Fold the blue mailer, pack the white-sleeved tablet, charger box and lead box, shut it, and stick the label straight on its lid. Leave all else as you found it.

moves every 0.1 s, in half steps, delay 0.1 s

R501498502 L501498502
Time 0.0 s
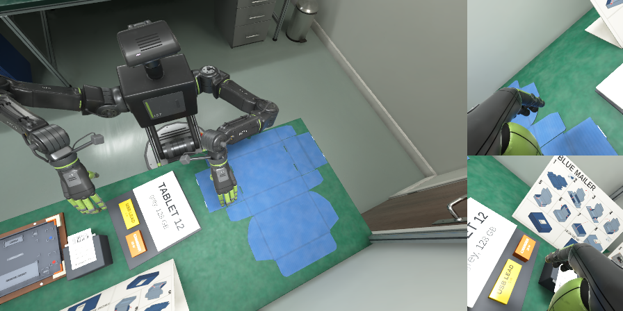C567 R409685286500600499538499407096t515488623i521606624m504606625r487607622l472604602e334645349 L508698295500600500462500592096t515512623i521394624m504394625r487393622l472396602e551677368

R501494502 L501494502
R501484502e500488500 L501486502e500488500
R502472504e500472500 L501472502e500474500
R502460504e500462500 L501462502e501462502
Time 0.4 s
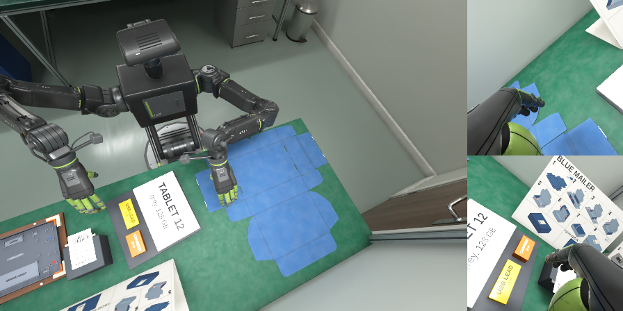C567 R409683286501600500538499407096t515488623i521606624m504606625r487607622l472604602e334644349 L508696295500600500462500592096t515512623i521394624m504394625r487393622l472396602e550675368

R501452502e501458502 L502454504e500458500
R501446502e503456501 L502446504e497456499
R502452504e500458500 L499452503e499458498
R502456504e500458500 L499456503e500456500
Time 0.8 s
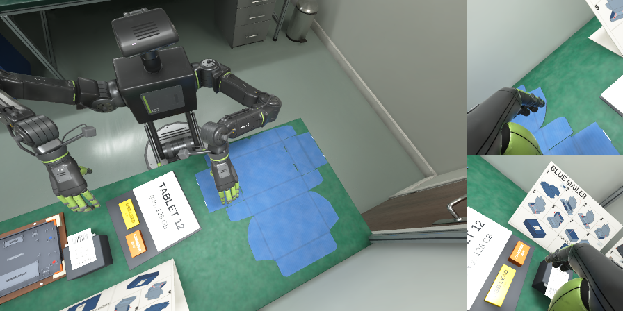C567 R409672286500600499538499407096t515488623i521606624m504606625r487607622l472604602e335635350 L508686295500600500462500592096t515512623i521394624m504394625r487393622l472396602e550666368

R501458502e500460500 L501458502e500458500
R501460502e500460500 L503458501e500462500
R501460502e500460500 L501460502e500462500
R499458503e500460500 L500460504e501460502
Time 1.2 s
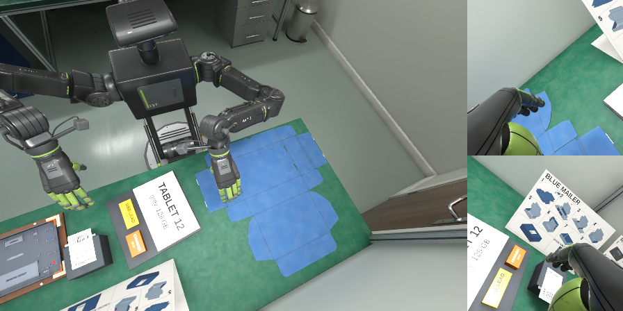C567 R409664286500600500538499407096t515488623i521606624m504606625r487607622l472604602e335626350 L508677295500600500462500592096t515512623i521394624m504394625r487393622l472396602e550657368

R500458504e500460500 L500458504e501460502
R502456504e500460500 L502456504e500460500
R502458504e500460500 L501458502e500460500
R502458504e500460500 L501458502e500460500
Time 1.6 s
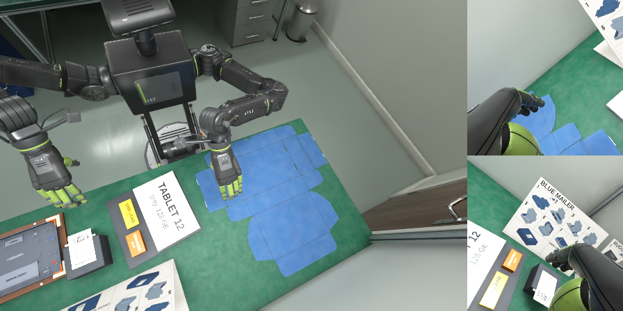C567 R409654286501600500538499407096t515488623i521606624m504606625r487607622l472604602e335617350 L508668295500600500462500592096t515512623i521394624m504394625r487393622l472396602e550648368

R502460504e500462500 L502460504e500462500
R499460503e500462500 L502460504e500464500
R499466503e497464499 L502468504e503466501
R502478504e498472496 L499478503e503472501
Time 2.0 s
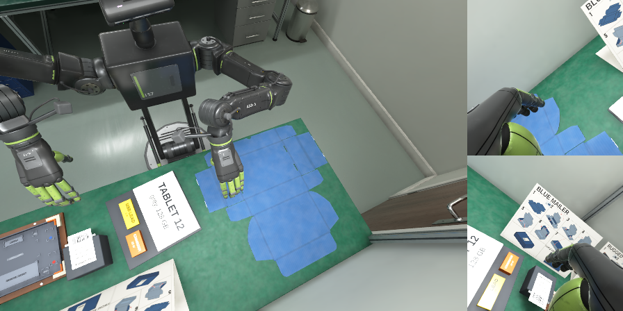C567 R409646286500600500538499407096t515488623i521606624m504606625r487607622l472604602e335608350 L509659295500600500462500592096t515512623i521394624m504394625r487393622l472396602e550639368

R502490504
hold
L502498504
hold
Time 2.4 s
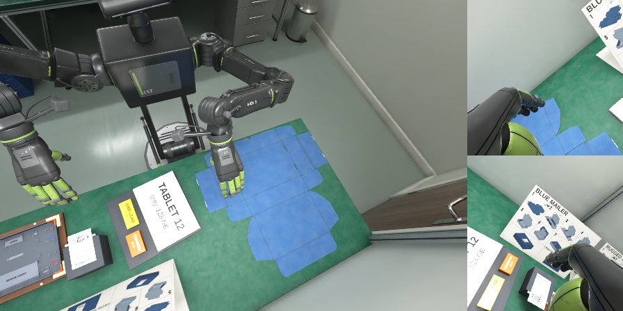C567 R409645286501600500538500407096t515488623i521606624m504606625r487607622l472604602e334605349 L508658295500600500462500592096t515512623i521394624m504394625r487393622l472396602e551636368

hold
B500501500
B499506500
B497515501
B494525502
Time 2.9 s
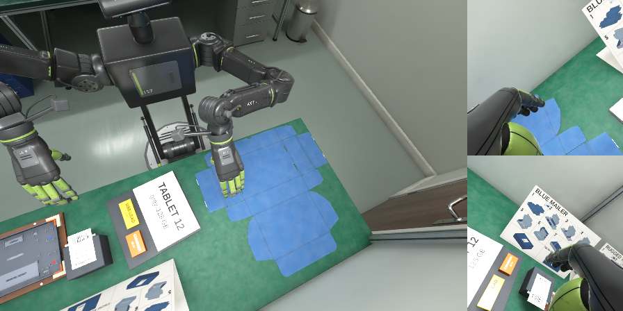C567 R409645287501600500538499407096t515488623i521606624m504606625r487607622l472604602e335605350 L509658295500600500462500592096t515512623i521394624m504394625r487393622l472396602e552636369

B492535503
B490544504
B489551504
B488556505
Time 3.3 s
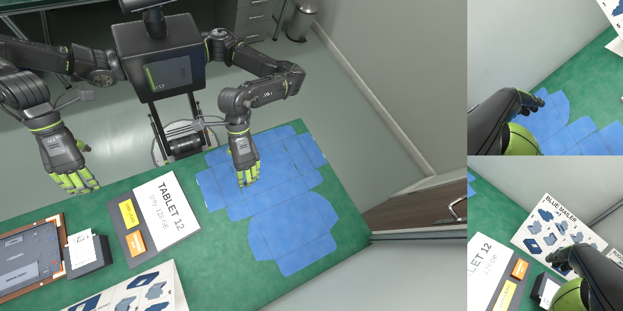C567 R423644295500600499539499408096t515488623i521606624m504606625r487607622l472604602e348604358 L523658305500600500461500592096t515512623i521394624m504394625r487393622l472396602e565636379

B487560505
B486562505
B486564505
B486563505
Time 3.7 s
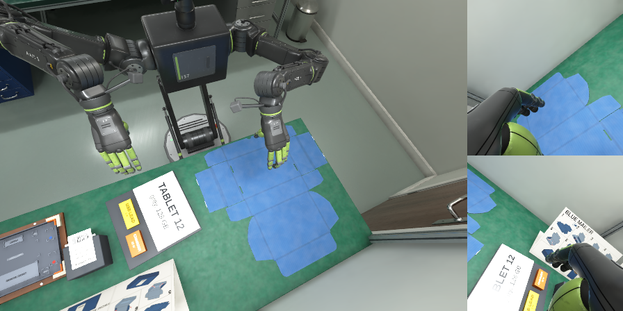C567 R447645310501600500540500408096t515488623i521606624m504606625r487607622l472604602e371604372 L546658321500600500460500591096t515512623i521394624m504394625r487393622l472396602e587636396

R501498502 B487561505
B488557505
B489552504
B490544504
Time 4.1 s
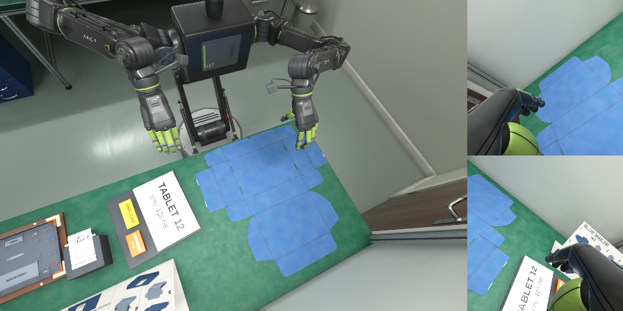C567 R471644327500600499541499409096t515488623i521606624m504606625r487607622l472604602e394605386 L571658339500600500458500591096t515512623i521394624m504394625r487393622l472396602e610636414

B492536503
B494528502
B496519501
hold
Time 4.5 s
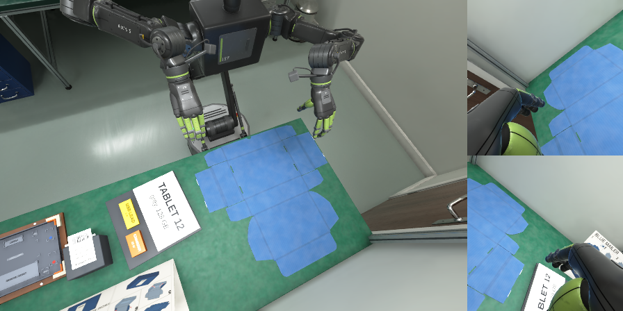C567 R487644337500600499542499409096t515488623i521606624m504606625r487607622l472604602e408605396 L586658350500600500457500590096t515512623i521394624m504394625r487393622l472396602e624636425

hold
hold
hold
hold
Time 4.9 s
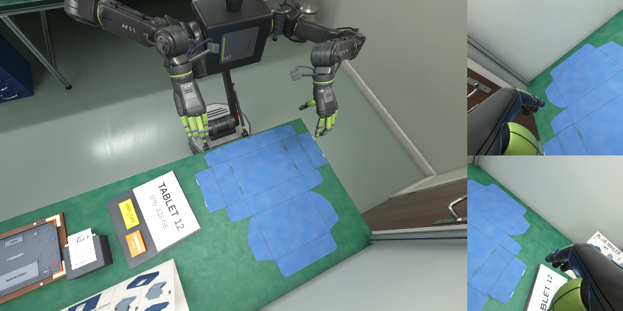C567 R487645337501600500542499409096t515488623i521606624m504606625r487607622l472604602e410605397 L586658351500600500457500590096t515512623i521394624m504394625r487393622l472396602e625636426

hold
hold
hold
hold
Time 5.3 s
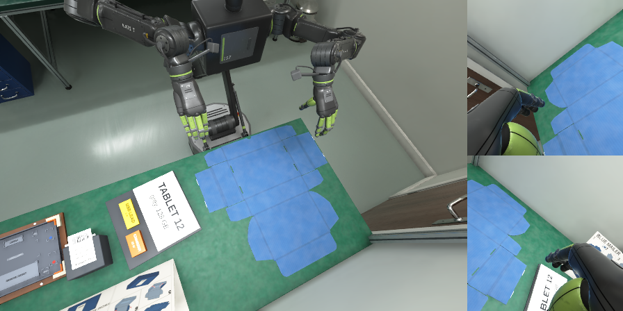C567 R488644338500600499542499409096t515488623i521606624m504606625r487607622l472604602e410604397 L587658351500600500457500590096t515512623i521394624m504394625r487393622l472396602e625636426

hold
hold
Lt511493502i500495498m500498500
Lt543468499i502485493m500490498r499495498l499499499
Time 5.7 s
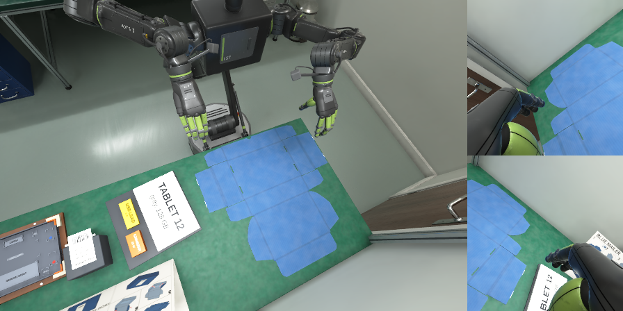C567 R487644337501600500542499409096t515488623i521606624m504606625r487607622l472604602e410604397 L587658351500600500457500590096t515512623i521394624m504394625r487393622l472396602e625636426

Lt559437483i504470481m500476494r498486495l496494496
Lt545415463i505471479m500462483r496472485l492487489
Lt501413453i504476478m500465480r496470480l491485487
Lt484444466i502489488m500483488l492487487
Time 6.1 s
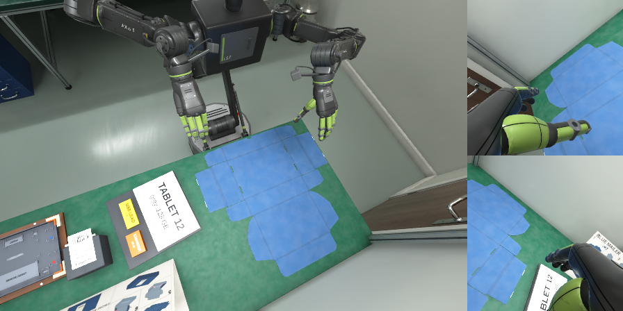C567 R488644337501600500542499409096t515488623i521606624m504606625r487607622l472604602e410604397 L587658351500600500457500590072t576455609i525368609m504369619r485378616l469391600e625636426

Lt480474485m500491491r499490490l495493492
Lt489493497r499495495l497495494
Lt494497499
L504500503t496498500
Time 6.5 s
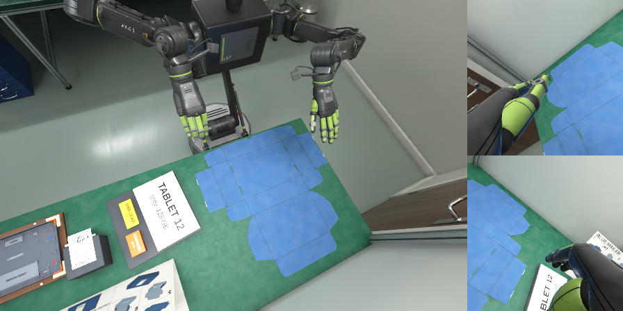C567 R488644337500600500542499409096t515488623i521606624m504606625r487607622l472604602e410604397 L587658351500600500457500590031t560399576i526359601m504347603r483357599l461382591e625636426

L506506499501502502500l499497496
L512516494e502526495
L521528489500504504500t500499499e507548496
L530540485501506506500e508560498
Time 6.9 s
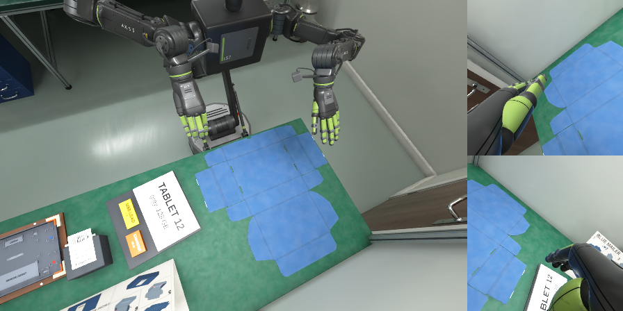C567 R487644338501600500542499409096t515488623i521606624m504606625r487607622l472604602e410604397 L588660350499600501458499591029t556397576i526359601m504346602r482355597l461381590e626639426

L539552485504504507500e506566499
Re501502497 L547564487504504507500t500500499e507576505
L556574492504502507500t501500500e505588511
L563586497505500504500t499500500e505586518
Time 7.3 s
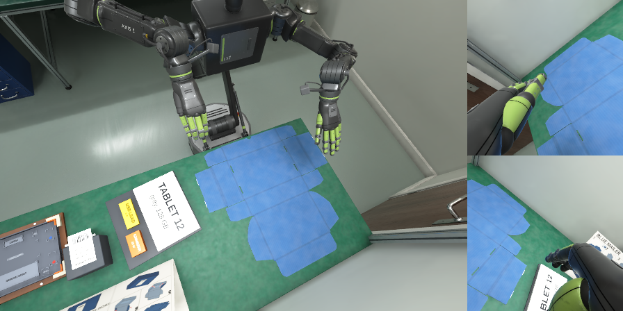C567 R488644337500600500542499409096t515488623i521606624m504606625r487607622l472604602e410605397 L596671346494600503462495592028t556396575i526359601m504346602r482355597l461381589e627653426

L569596503508500503500e500586522
L571598511510498502500e496588527
L569600521510498502500e496578531
L564594528509498500500t501500500e498566535
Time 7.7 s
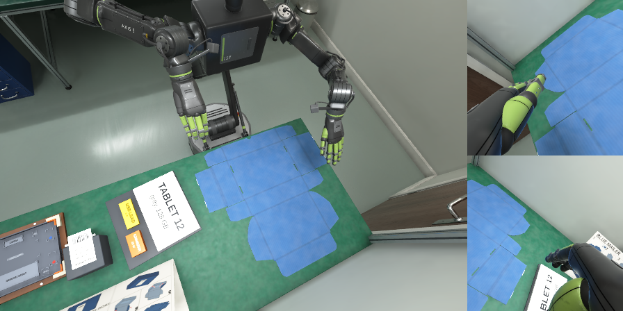C567 R488644337501600500542499409096t515488623i521606624m504606625r487607622l472604602e410605397 L611692347491599509462488592028t555396575i526359601m504346602r482355597l461380589e627673431

L557584532510496497500e494558532
L545572531508496498500e493546526
L533554526506498499500e495534521
L521534519506500499500e497520513
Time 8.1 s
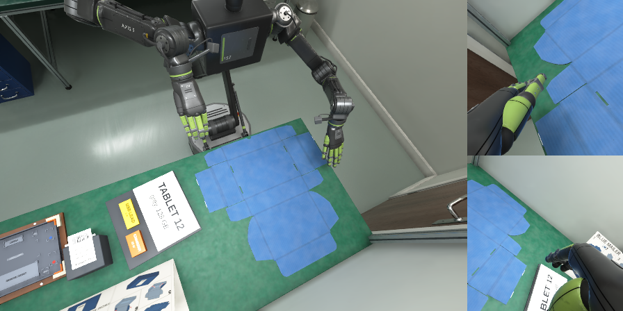C567 R488644338500600500542499409096t515488623i521606624m504606625r487607622l472604602e410605397 L623712353491598516460481590028t556396575i526359601m504346602r482355597l461380589e627686438

L509514509e497508504
L502500504
hold
hold
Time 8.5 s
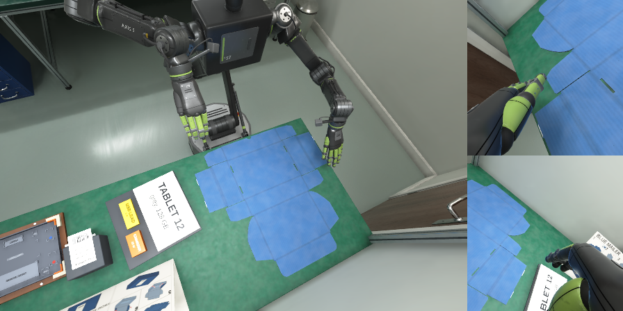C567 R488644338500600500542499409096t515488623i521606624m504606625r487607622l472604602e410605397 L626716356491598519460479589028t556396575i526359601m504346602r482355597l461380589e626688440

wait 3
L500496504
hold
hold
L501498502
Rt507504501i500503499m500501500
Rt537527501i501509496m500509499r500504499
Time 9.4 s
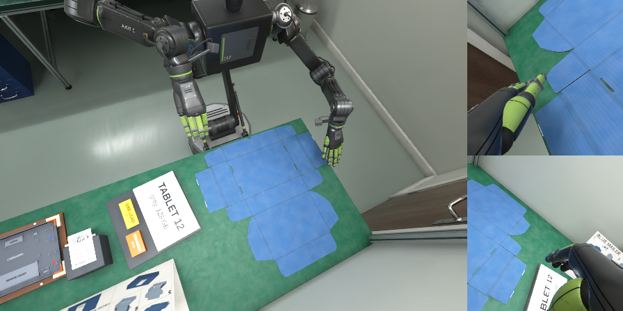C567 R488644338500600500542499409096t515488623i521606624m504606625r487607622l472604602e410605397 L626716356491598519460479589028t556396575i526359601m504346602r482355597l461380589e626688440

Rt558557487i503525486m500522495r499513495l497504497
Rt551582467i505530479m500539482r496528485l494509493
Rt511588453i505530475m500535479r495531480l490516486
Rt486562464i503516485m501522484l491516485
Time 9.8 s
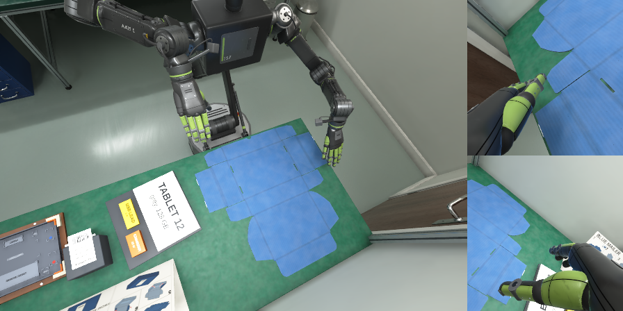C567 R488644338500600500542499409074t574539612i524627613m504630620r486621616l470606601e410605397 L626716356491598519460479589028t556396575i526359601m504346602r482355597l461380589e626688440

Ri501508491m501509491r498511489l493513487
Rt487511495l497505494
Rt492505498i500502497m500502498l499503496
R499498503r500501499
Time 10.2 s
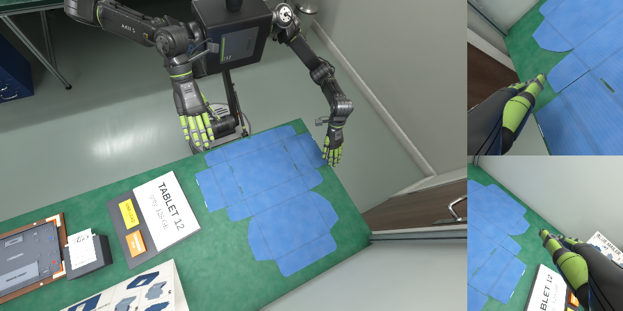C567 R488644338500600500542499409031t561601576i526641601m505652602r482644599l461622586e410605397 L626716356491598519460479589028t556396575i526359601m504346602r482355597l461380589e626688440

R492498497499502498500t497502499
R480496492499504498500
R468496485498508496500t501500499
R456500480497510495500
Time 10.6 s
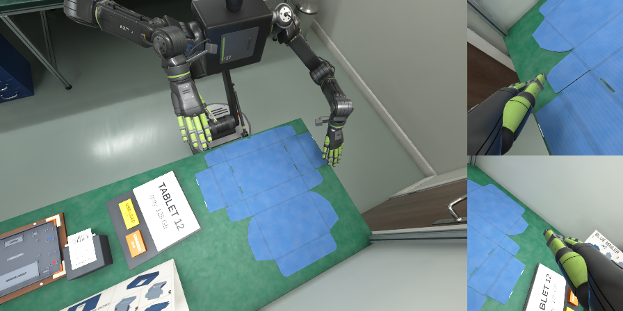C567 R486644336501600499541499409028t556604575i526640601m505654602r482645597l461623585e409606397 L626716356491598519460479589028t556396575i526359601m504346602r482355597l461380589e626688440

R445504476499512494500t501500500
R436510472499514494500t499500500
R432518467501516493500
R429526466503516492500t501500500
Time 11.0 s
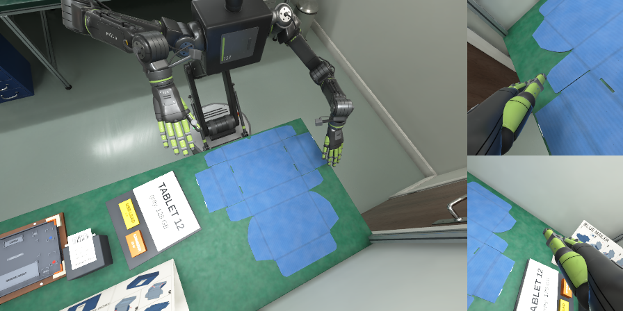C567 R474645330506600498532496405029t557603574i526640601m505654602r482645598l461623585e402615398 L626716356491598519460479589028t556396575i526359601m504346602r482355597l461380589e626688440

R432538467503516492500e470582490
R438552466505516493500t498501500e476594483
R448564468508512494500t498501500e486596478
R462572470510510493500
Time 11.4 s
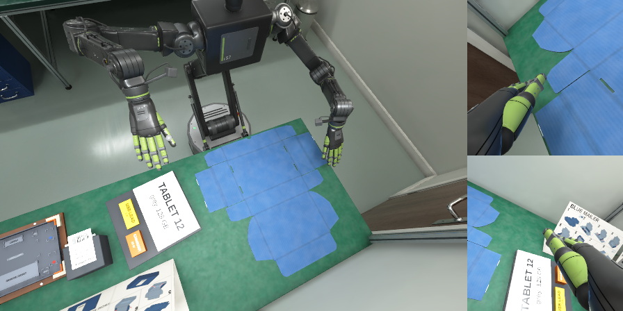C567 R459654322513599500520497402029t557603574i526641601m505654602r482645598l461623585e395634395 L626716356491598519460479589028t556396575i526359601m504346602r482355597l461380589e626688440

R481580472511508495500e508598467
R502586472513504498500t501499500e520594461
R523586475513500500500e535594453
R545580477513494500500t499500500e549588446
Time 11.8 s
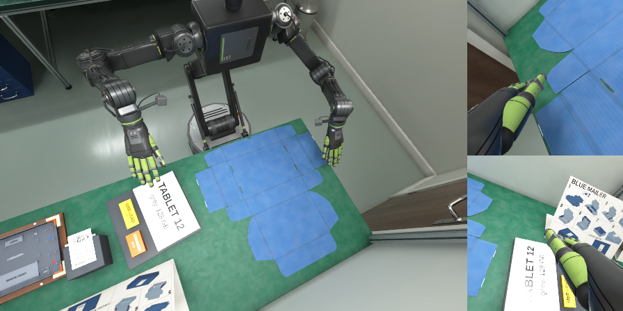C567 R454672315518598508514505401028t556604574i526641601m505654602r482645598l461623585e397656388 L626716356491598519460479589028t556396575i526359601m504346602r482355597l461380589e626688440

R562576482513490503500t499500500e558580446
R579566484509488504500e568568443
R590554488506486508500e577558443
R596540494505486509500e582546445
